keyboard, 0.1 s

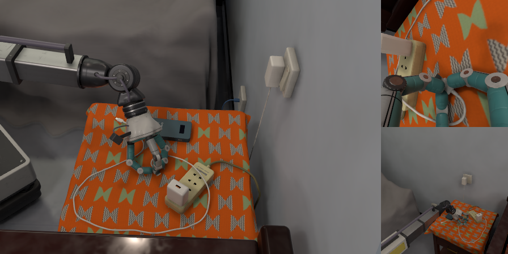R -36 812 585, 35 69 -63, -34 72 61, 8, tips 0 -9 129, 14 4 132, -12 3 131. Camera 1382, 5 74 67, 100 -6 0

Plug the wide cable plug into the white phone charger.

> f1 x8
